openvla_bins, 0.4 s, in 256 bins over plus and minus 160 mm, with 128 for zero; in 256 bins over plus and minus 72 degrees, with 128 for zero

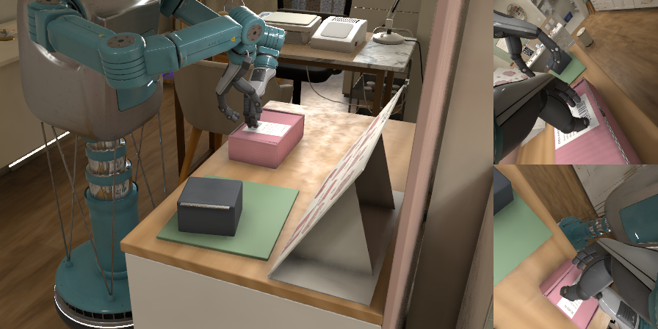R -2 -127 1327, 47 75 47, -84 23 49, 53, tips 15 13 124, 21 81 125, 4 80 125. L 21 -121 1464, 3 89 45, 30 -43 85, 36, tips 15 -21 124, 21 -72 125, 4 -72 125. Base. Camera 1486, 1 -88 -47

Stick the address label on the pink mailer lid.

128 128 128 128 128 128 141 128 128 128 128 128 128 128 128 128 127 134 132 128 128 128 96 128 128 128 128 128 128 128 128 128 128 128 128
